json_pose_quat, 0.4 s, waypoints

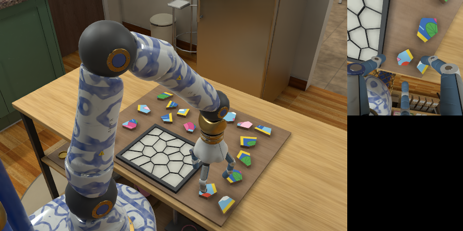R 356 -133 85, 0 0 -100, -24 -97 0, 83, tips 0 -55 147, 40 23 147, -40 23 147. Base. Camera -217 -460 828, 62 48 -62, 61 -80 -2
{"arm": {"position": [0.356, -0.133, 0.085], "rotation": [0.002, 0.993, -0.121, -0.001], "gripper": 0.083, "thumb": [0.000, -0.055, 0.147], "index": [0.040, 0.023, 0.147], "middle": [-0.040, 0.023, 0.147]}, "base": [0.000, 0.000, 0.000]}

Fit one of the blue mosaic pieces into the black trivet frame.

{"arm": {"position": [0.357, -0.132, 0.069], "rotation": [0.002, 0.993, -0.118, -0.001], "gripper": 0.068, "thumb": [0.000, -0.045, 0.146], "index": [0.031, 0.017, 0.145], "middle": [-0.031, 0.017, 0.145]}}
